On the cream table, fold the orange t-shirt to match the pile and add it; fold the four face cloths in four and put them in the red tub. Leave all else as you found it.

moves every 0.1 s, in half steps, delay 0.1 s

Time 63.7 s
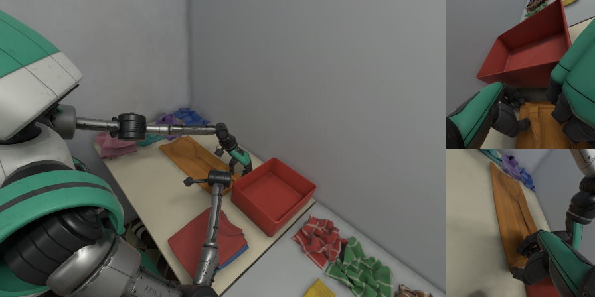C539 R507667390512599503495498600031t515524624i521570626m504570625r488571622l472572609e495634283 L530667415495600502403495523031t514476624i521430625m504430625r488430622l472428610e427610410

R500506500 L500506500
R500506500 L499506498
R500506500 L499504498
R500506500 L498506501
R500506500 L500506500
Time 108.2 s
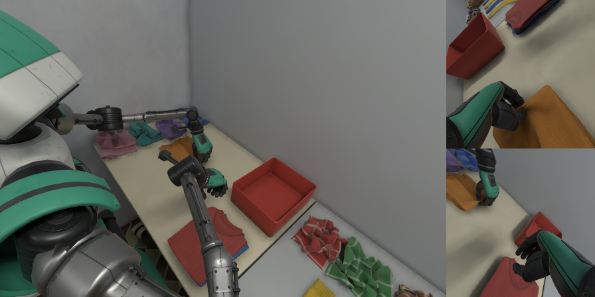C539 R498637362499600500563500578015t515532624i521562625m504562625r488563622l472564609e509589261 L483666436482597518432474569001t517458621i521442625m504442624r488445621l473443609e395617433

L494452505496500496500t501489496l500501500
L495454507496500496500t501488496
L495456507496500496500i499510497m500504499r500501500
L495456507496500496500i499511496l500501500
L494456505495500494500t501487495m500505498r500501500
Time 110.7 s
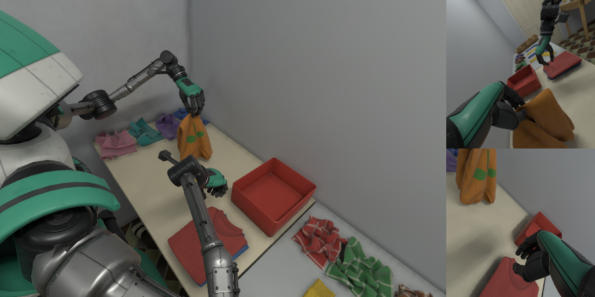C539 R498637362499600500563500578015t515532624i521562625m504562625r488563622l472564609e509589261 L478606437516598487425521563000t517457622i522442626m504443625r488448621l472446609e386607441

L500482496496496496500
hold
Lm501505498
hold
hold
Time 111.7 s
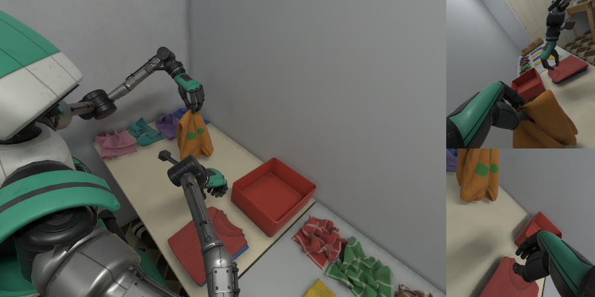C539 R498637362499600500563500578015t515532624i521562625m504562625r488563622l472564609e509589261 L478603436519597485424524561000t517457622i522442626m504443625r488448621l472446609e386607441

hold
Li498513495m500506498r500501500l500501500
Lt501486494
hold
Lt501486494
Li500514495
hold
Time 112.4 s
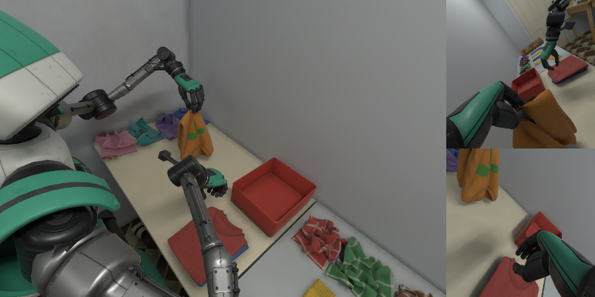C539 R498637362499600500563500578015t515532624i521562625m504562625r488563622l472564609e509589261 L478603436519597485424524561000t516457623i521442626m504443626r488449621l472447609e386607441

hold
hold
hold
hold
hold
hold
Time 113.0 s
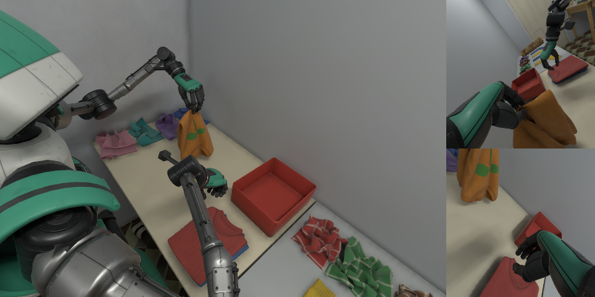C539 R498637362499600500563500578015t515532624i521562625m504562625r488563622l472564609e509589261 L478603436519597485424524561000t517457623i522442626m504443626r488449621l472447609e386607441

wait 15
L503500501500498500500
L506500504500494500500
L514500506499488498500
L520498508498482496500
L525498510498476496500
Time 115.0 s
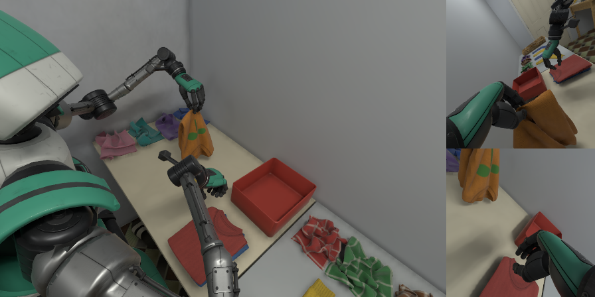C539 R498637362499600500563500578015t515532624i521562625m504562625r488563622l472564609e509589261 L480603437520597485421525556000t516457623i522442626m504443626r488449621l472447609e386607441

L530498512498472496500
L535500512499470494500m501506497
L538500513499466494500
L538498514499464494500t501485494
L539498516499464494500
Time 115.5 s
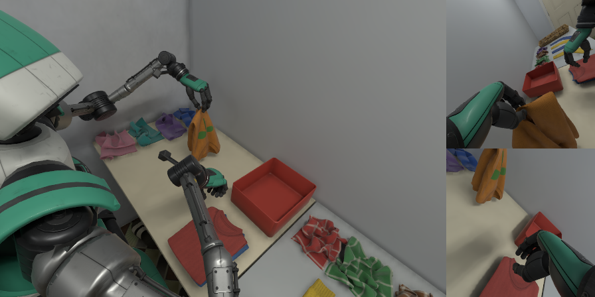C539 R498637362499600500563500578015t515532624i521562625m504562625r488563622l472564609e509589261 L489603440527596490410528533000t516457623i522442626m504443626r488449621l472447609e386608441

L539498516498464492500
L538498514499464494500
L537498515501464493500
L536500513502466495500
L533502513500466496500
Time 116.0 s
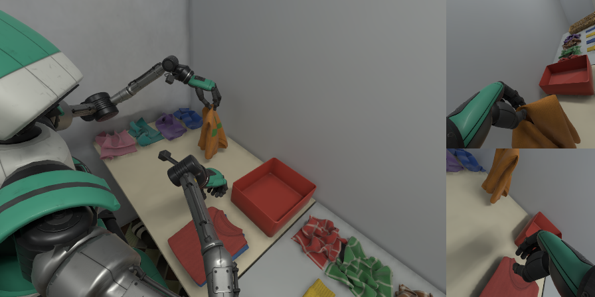C539 R498637362499600500563500578015t515532624i521562625m504562625r488563622l472564609e509589261 L499603445534594499406534504000t516457623i522442626m504443626r488449621l472447609e389609440

L533502513500466496500
L537502515502464495500
L538504514502460495500
L539506516503458496500
L539508516503458496500
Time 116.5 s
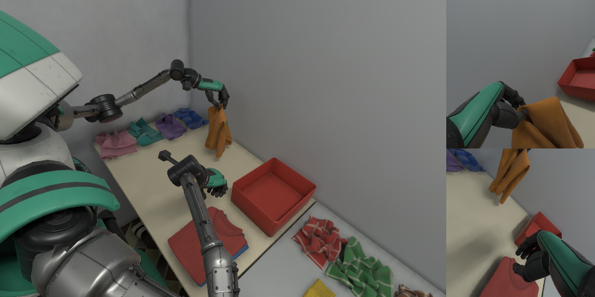C539 R498637362499600500563500578015t515532624i521562625m504562625r488563622l472564609e509589261 L508604449536593510411537475000t516457623i522442626m504443626r488449621l472447609e396609437

L538510517503460496500
L536512513503462496500e538494483
L531512513503466496500
L529512513503470496500
L522514509504474498500
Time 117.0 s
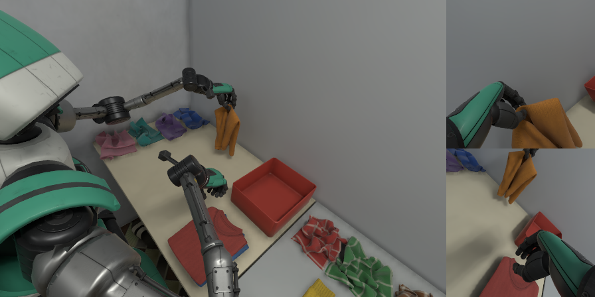C539 R498637362499600500563500578015t515532624i521562625m504562625r488563622l472564609e509590261 L517606453533592522424540449000t516457623i522442626m504443626r488449621l472447609e405608433

L519514506504480498500
L511516504504488498500
L503518501503494496500
L496524496
L492532493
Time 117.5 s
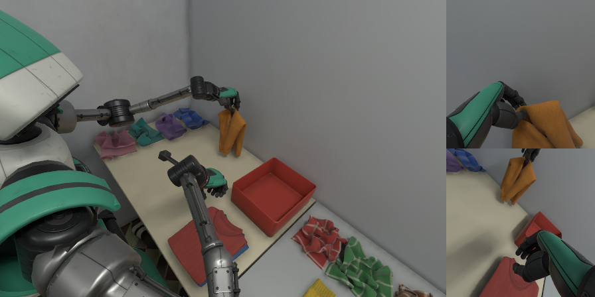C539 R498637362499600500563500578015t515532624i521562625m504562625r488563622l472564609e509589261 L520610454532590528432543441000t515457623i522442626m504443626r488449621l472447609e408610430

L487538488502500499500
L485540487504500498500
L482540487503500496500
L481540485
L480536483501500497500
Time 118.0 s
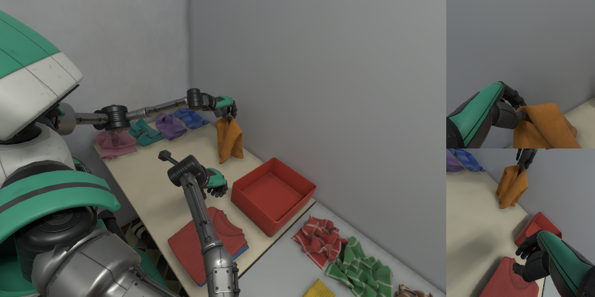C539 R498637362499600500563500578015t515532624i521562625m504562625r488563622l472564609e509589261 L517620451534589530433545441000t515457623i522442626m504443626r488449621l472447609e402617430

L479534481
L479532479502500499500e474518502
L476532478502500499500e471518501
L473532478504500498500e470520499
L472532476e470522497
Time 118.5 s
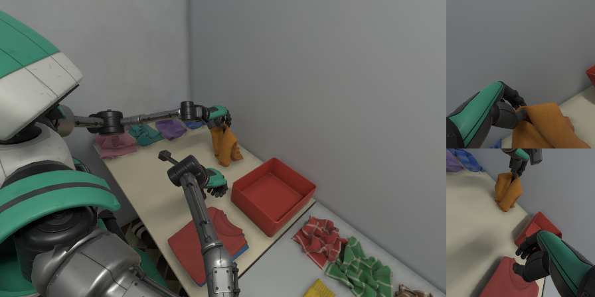C539 R498637362499600500563500578015t515532624i521562625m504562625r488563622l472564609e509589261 L512629447536588531434547442000t515457623i522442626m504443626r488449621l472447609e395622430

L470532475502500499500e470522497
L471530474501500497500e470520497
L470530475
L471528474502500499500
L471528474502500499500
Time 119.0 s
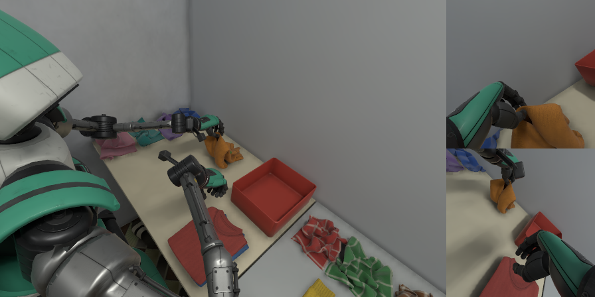C539 R498637362499600500563501578015t515532624i521562625m504562625r488563622l472564609e509589261 L504636440537587532434549443000t515457623i522442626m504443626r488449621l472447609e387628429

L471528474
L473528478502500499500
L473526478
L474526475502500499500
L472526476501500497500
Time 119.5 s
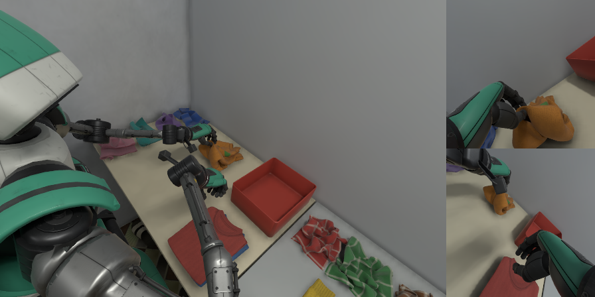C539 R498637362499600500563500578015t515532624i521562625m504562625r488563622l472564609e509589261 L497643434538586534435551444000t515457623i522442626m504443626r488449621l472447609e381632427

L472528476
L472526476502500499500e475508495
L473526478e476506496
L475524477502500499500e477508494
L474526475501500497500e476512492
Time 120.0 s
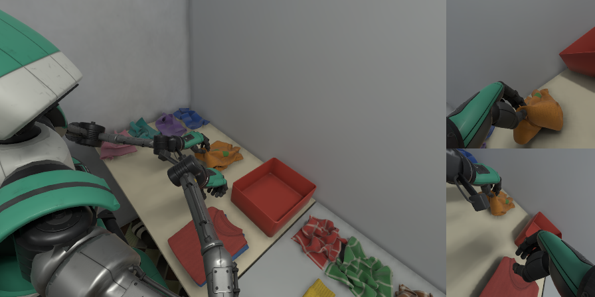C539 R498637362499600500563500578015t515532624i521562625m504562625r488563622l472564609e509589261 L491650428539585535436553444000t515457623i522442626m504443626r488449621l472447609e374634425

L475522477e476510492
L473522478502500499500e477508494
L475520477502500499500
L473520478
L474518479502500499500
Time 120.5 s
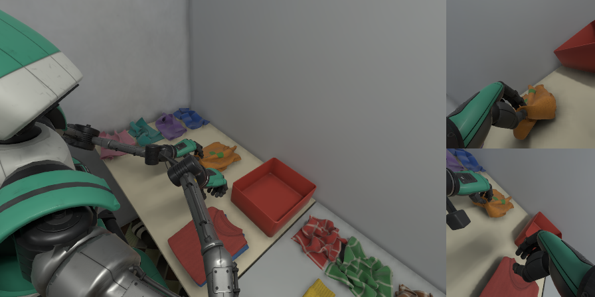C539 R498637362499600500563500578015t515532624i521562625m504562625r488563622l472564609e509589261 L484655423541584536437554445000t515457623i522442626m504443626r488449621l472447609e368637423

L473520478502500499500
L474520475
L472518476501500497500
L472518476
L472518476502500499500
